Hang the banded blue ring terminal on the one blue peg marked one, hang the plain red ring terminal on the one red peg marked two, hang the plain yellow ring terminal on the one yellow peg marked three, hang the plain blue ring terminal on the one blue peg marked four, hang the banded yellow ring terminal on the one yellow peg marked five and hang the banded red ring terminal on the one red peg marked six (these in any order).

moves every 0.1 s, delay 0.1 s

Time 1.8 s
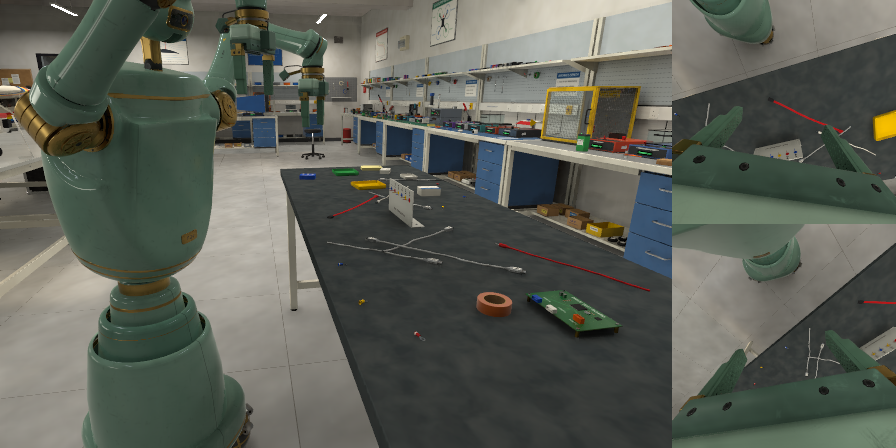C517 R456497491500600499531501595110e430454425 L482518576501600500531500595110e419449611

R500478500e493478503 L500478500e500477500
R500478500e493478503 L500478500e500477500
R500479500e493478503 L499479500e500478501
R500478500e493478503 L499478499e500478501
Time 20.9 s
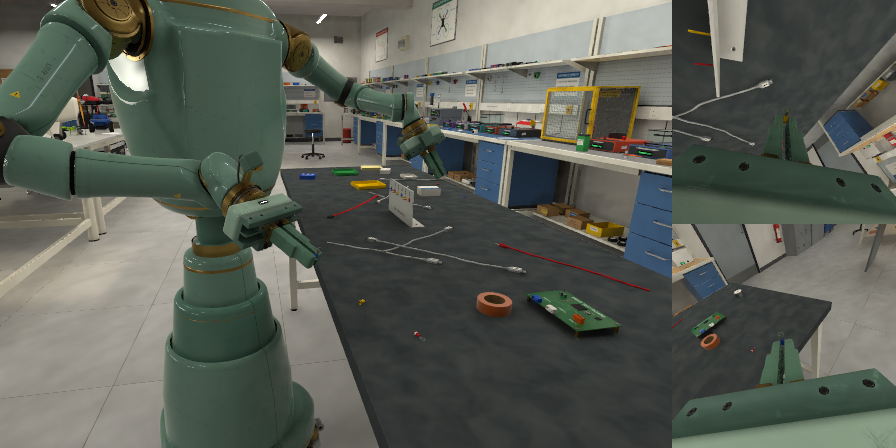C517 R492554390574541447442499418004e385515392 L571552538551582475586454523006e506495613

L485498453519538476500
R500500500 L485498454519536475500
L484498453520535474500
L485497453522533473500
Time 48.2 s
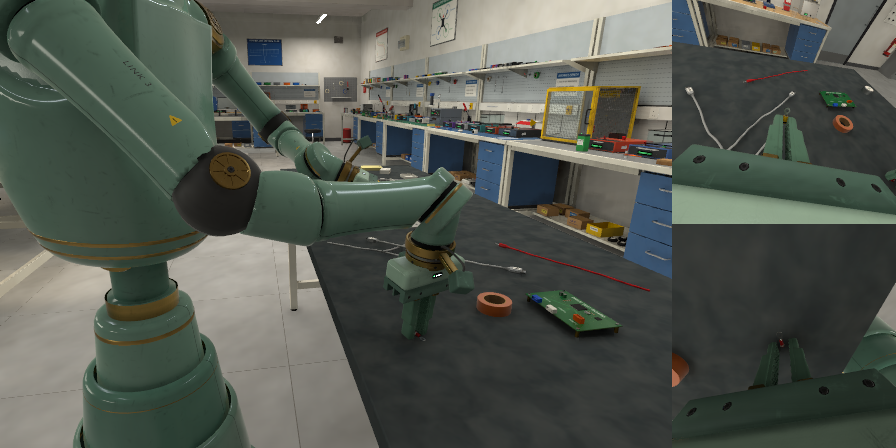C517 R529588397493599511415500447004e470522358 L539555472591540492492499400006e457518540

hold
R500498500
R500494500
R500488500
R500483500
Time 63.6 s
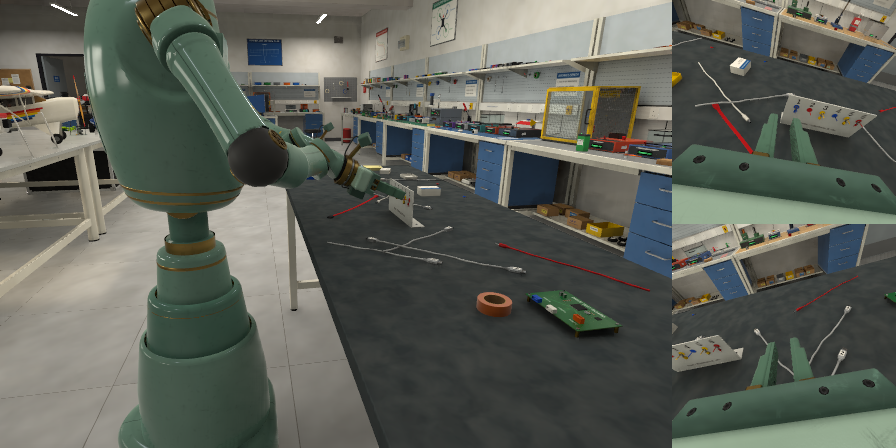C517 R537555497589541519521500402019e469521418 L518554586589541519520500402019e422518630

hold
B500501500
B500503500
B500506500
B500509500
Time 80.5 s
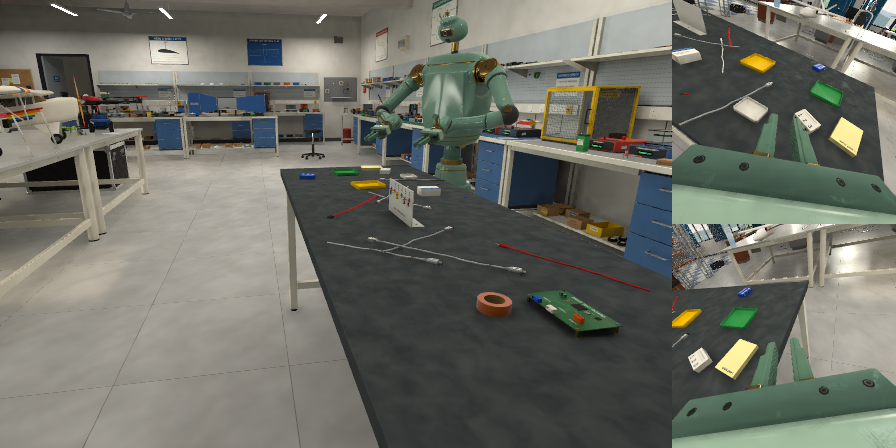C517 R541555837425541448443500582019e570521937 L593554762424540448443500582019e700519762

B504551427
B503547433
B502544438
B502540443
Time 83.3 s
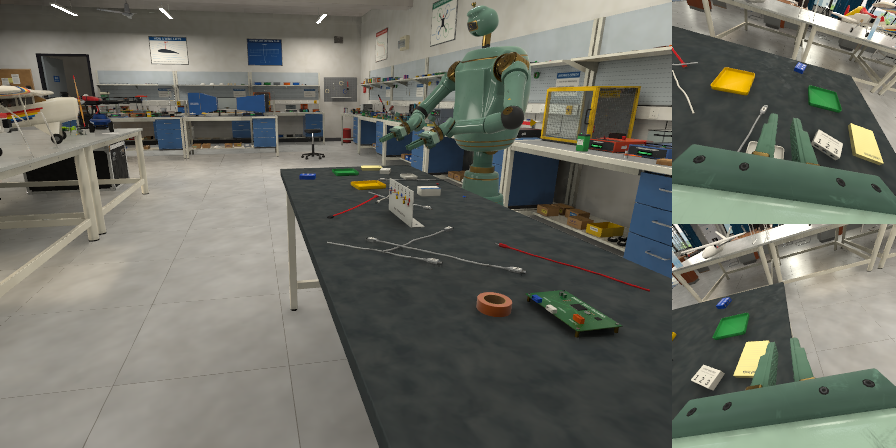C517 R558555817411541478476500597019e624521902 L579554729411540478476500597019e676519691

B501558517
B500560518
B500562519
B500562519
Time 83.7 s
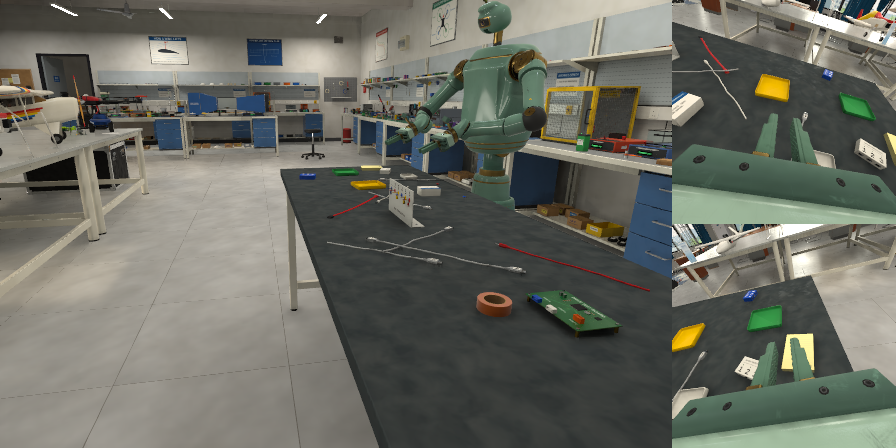C517 R563555787413541474471500596019e624521875 L589554700412540474472500596019e687519667

B500561519
B500561519
B500560518
B500559517
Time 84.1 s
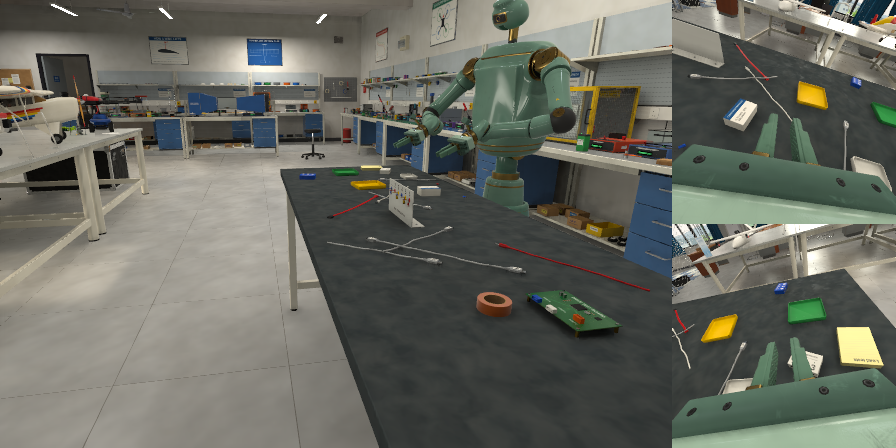C517 R570555755414541469466500594019e627521847 L601554669414540469466500594019e701519642

B501555517
B501551516
B500547514
B500543513
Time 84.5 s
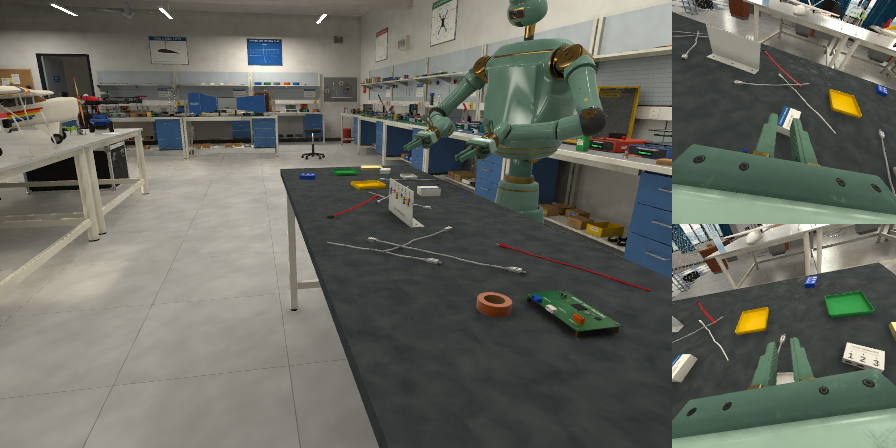C517 R578555727416541465462500592019e631521821 L613554643415540465462500592019e715519620

B500538511
B501532510
B501526508
B500521506
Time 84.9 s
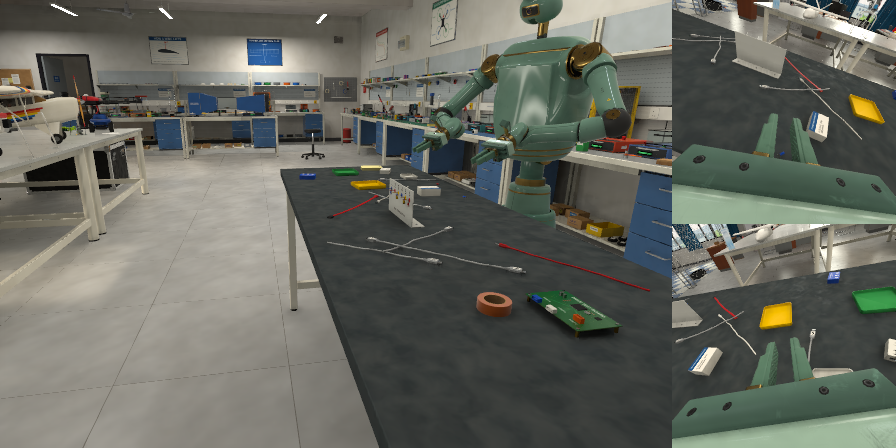C517 R585555709417541462459500591019e634521803 L622554626416540462459500591019e725519606

B500514504
B500508503
hold
hold
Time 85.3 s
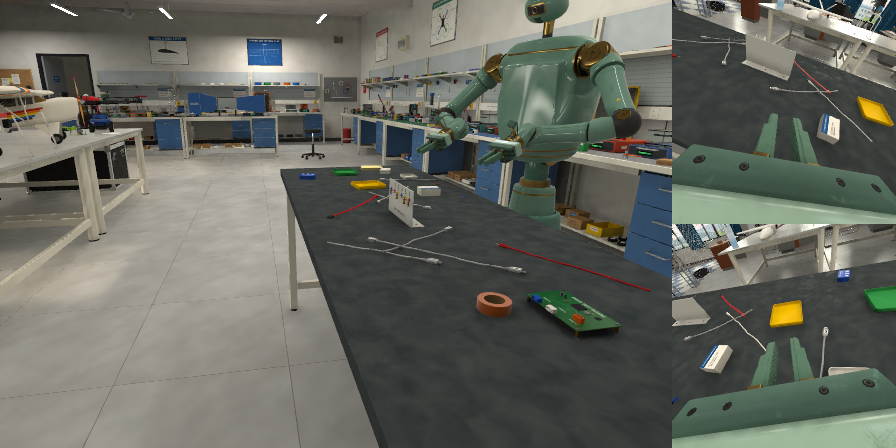C517 R587555702417541462458500591019e635521796 L625554620417540462458500591019e729519600

hold
hold
hold
R501501500495503496500
R502502499490507491500
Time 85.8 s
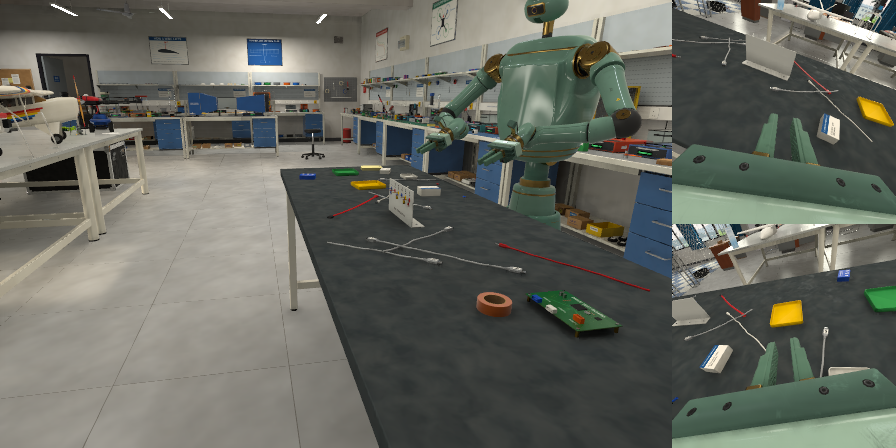C517 R587555703417541461458500591019e636521795 L625554620417540461458500591019e729519600

R505505497481513484500
R507506495474519478500
R508508495470524474500
R508508495469527474500
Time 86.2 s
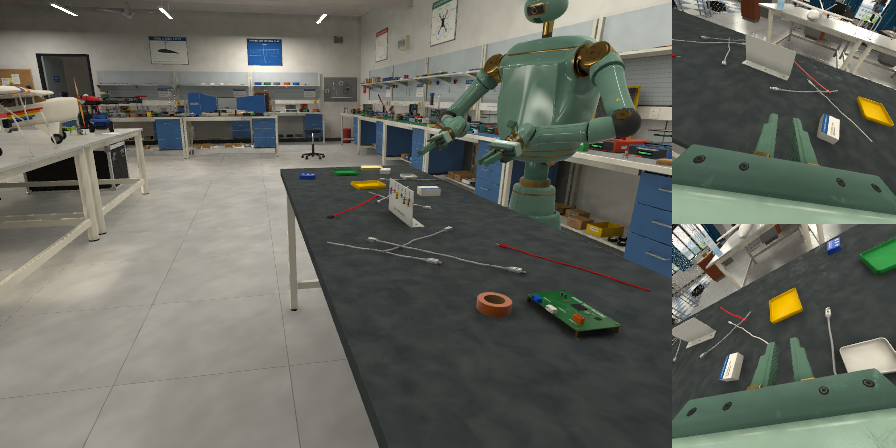C517 R588557702421549464478531593019e640526793 L625554620417540461458500591019e729519600

R508509495469530474500
R508508495470532475500
R508508495472533476500
R509508496473534477500
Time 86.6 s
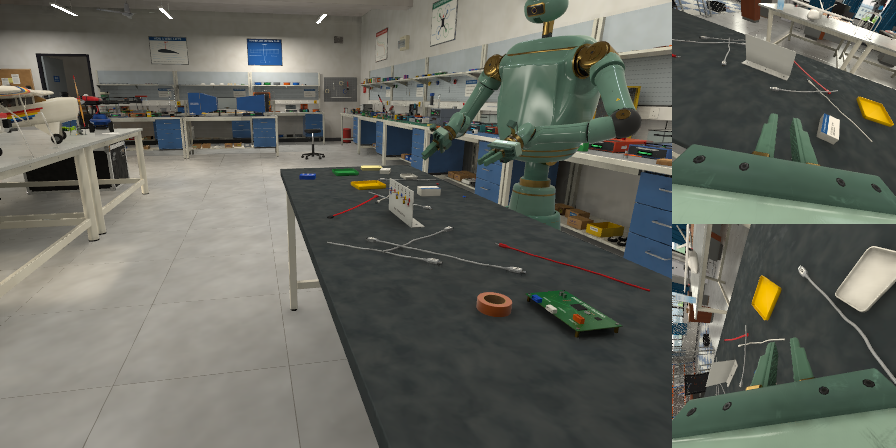C517 R591560699429564471532566567019e651536784 L625554620417540461458500591019e729519600

R509508496474536477500
R509508496475538478500
R508509495477539479500
R508509495479540481500
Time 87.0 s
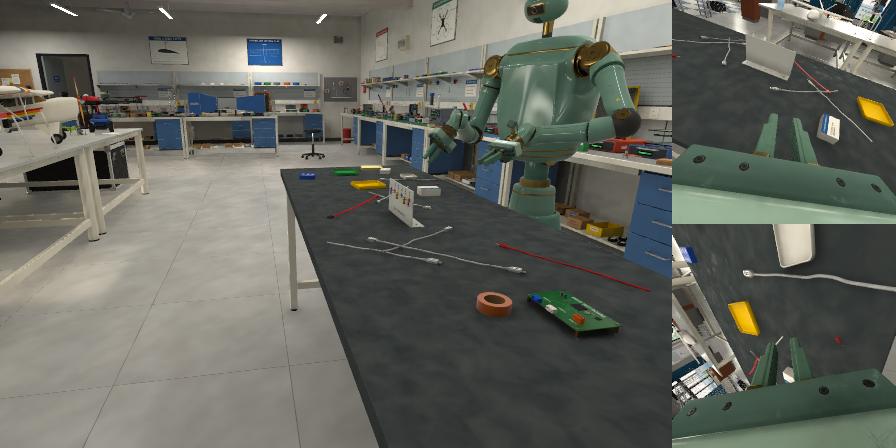C517 R595564698440577478577563512019e665543768 L625554620417540461458500591019e729519600

R509508495481542482500e517498460
R509508496482543482500e501496474
R507508497483544483500e491495483
R507508497485545484500e489494486
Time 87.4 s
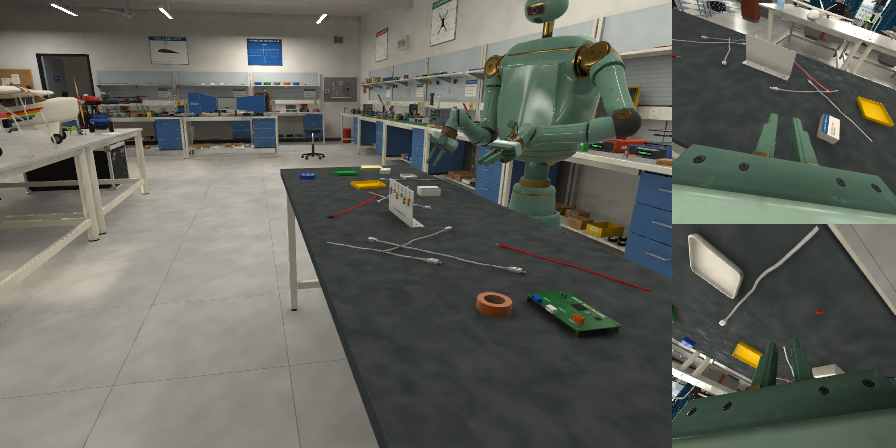C517 R598567696452587487578535448019e673543752 L625554620417540461458500591019e729519600

R508508496487546485500e488494486
R508508496488546486500e488494487
R507508497490548487500e487494488
R506508497492548489500e487493488
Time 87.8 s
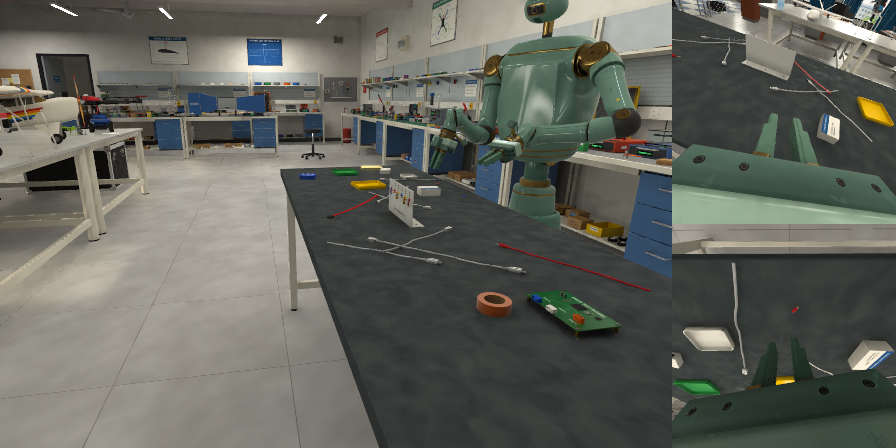C517 R602571694467594496532507405019e668540746 L625554620417540461458500591019e729519600

R506509498494548490500e488493488
R506509499495546491500e489493490
R504507500497540493500e490493492
R503506500499533495500e492494493
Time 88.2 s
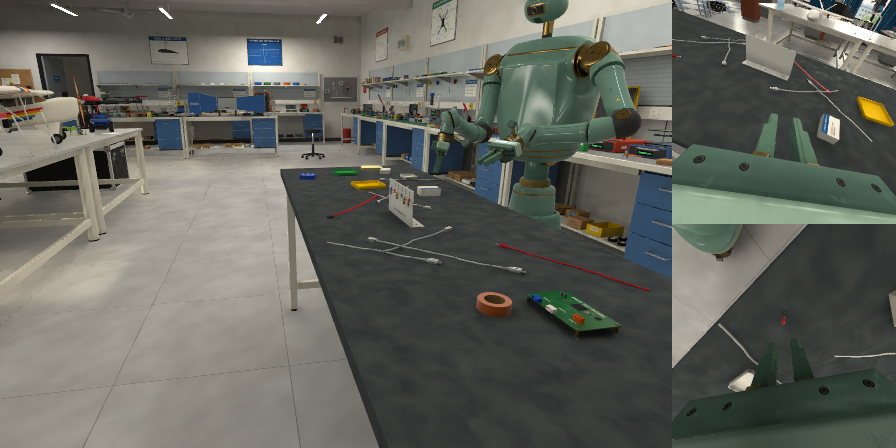C517 R604575693481598505465498406019e663537741 L625554620417540461458500591019e729519600

R502504500499523496500e493496496
R501502501499514498500e496498498
R500501501500506499500
hold
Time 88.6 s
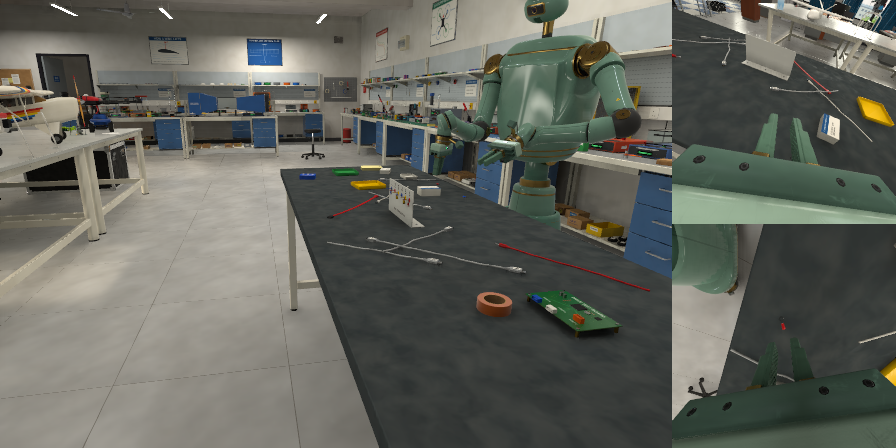C517 R605577693489599509434500425019e660536739 L625554620417540461458500591019e729519600

hold
hold
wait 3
R501504500
R501510499500499500500
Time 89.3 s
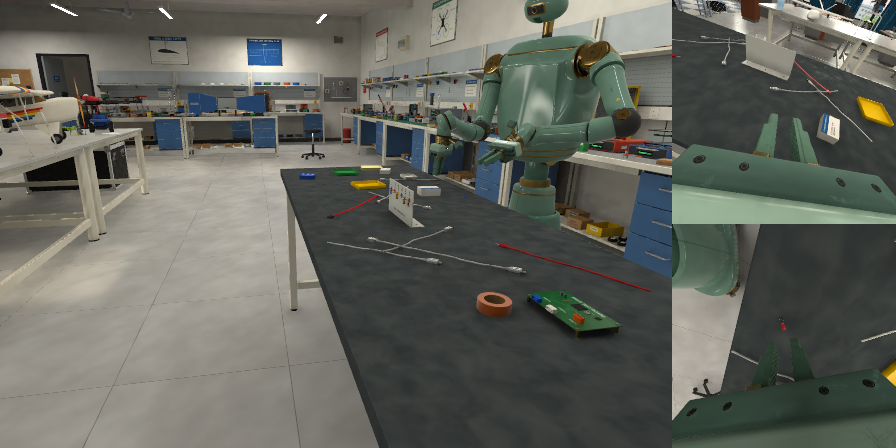C517 R605577693490599509433500426019e660535739 L625554620417540461458500591019e729519600

R501515498500498500500
R500517498500497501500
R500515499
R500512500
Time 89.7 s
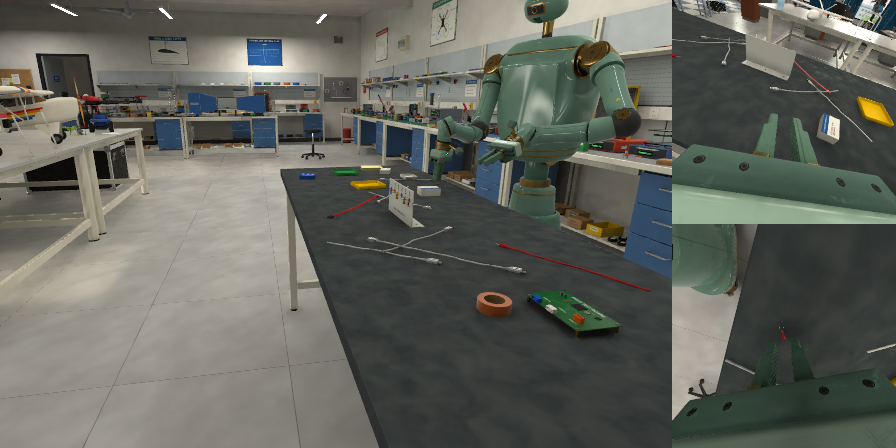C517 R605584693489599510435500424019e659536741 L625554620417540461458500591019e729519600

R500508499
R500505500
hold
R501500500
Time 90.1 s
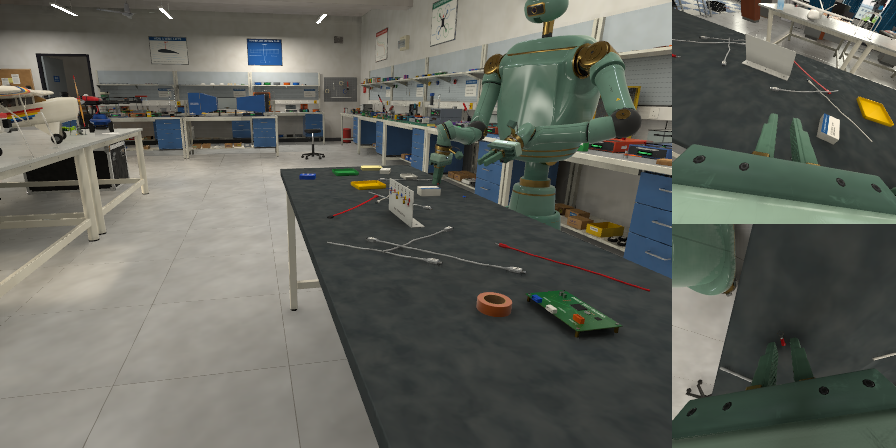C517 R605587693489599509436500424019e658536742 L625554620417540461458500591019e729519600

hold
hold
R500500500500500500481
hold
hold
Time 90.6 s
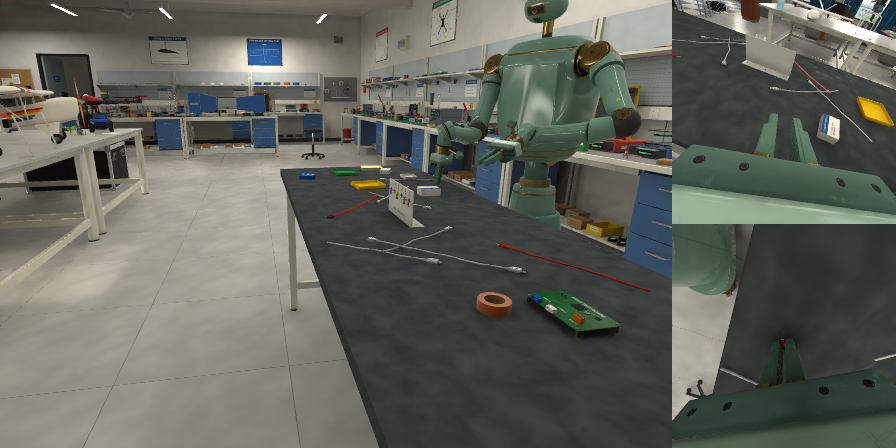C517 R605587692489599509436500424004e658536742 L625554620417540461458500591019e729518600

hold
R500499501 L500500500501500500500
R500496501 L499501502506498500500
R500491501 L497504503514495499500
R500485500 L494508506526489498500
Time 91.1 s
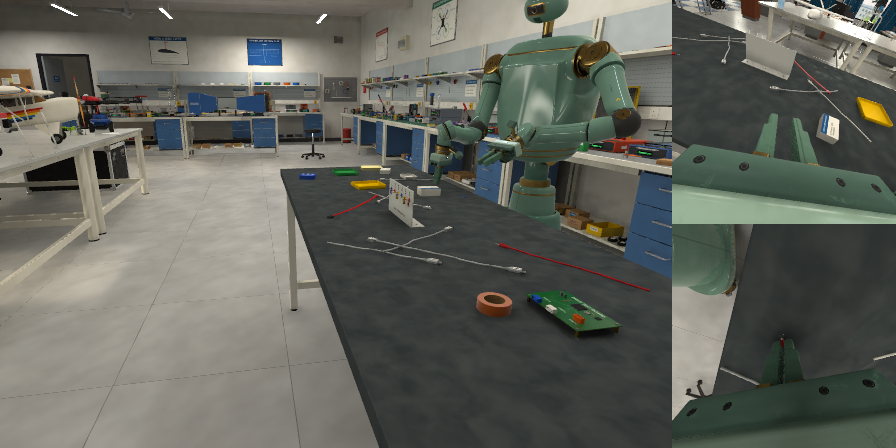C517 R605587693489599509436500424004e658536742 L625555620417541462457497590019e729519600

R501482500500498500500e501500497 L492511508535484497500
R500484500500489501500 L491513510540479496500
R498488501500478503500 L490514510541476495500
R496487501502465506500 L490513511540472494500
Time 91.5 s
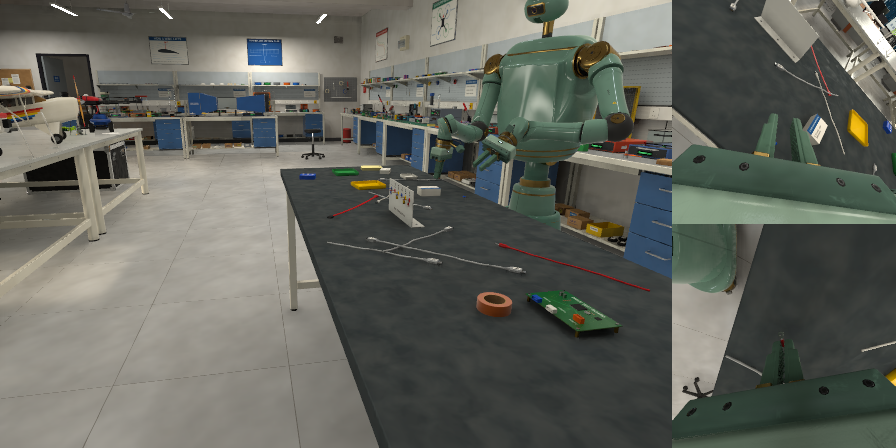C517 R605580692487599508440499420004e659536742 L622559623427560469439461569019e726523604

R495485503503456508500e485503530 L491513511538470493500
R493484506505451510500e479500537 L492514510536468491500
R492485508507450511500e476496540 L492514510534466489500
R490486509509451512500e474492540 L493514509531464488500
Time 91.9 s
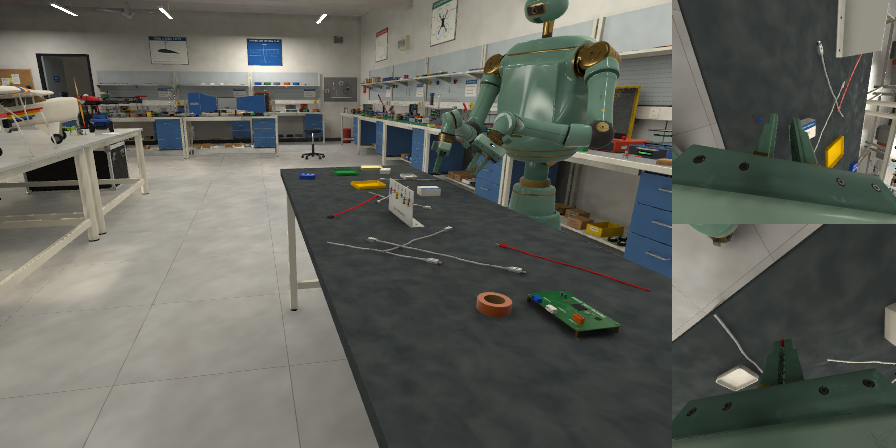C517 R603574694474596501496500400004e653537754 L618565628445581481417445508019e717529615

R490487510511451512500e472489540 L494515509529463487500
R489489511513452514500e473485539 L495515508526462485500
R489489511515453515500e474481538 L496515507522462484500
R489490512517454517500 L498513505517467486500
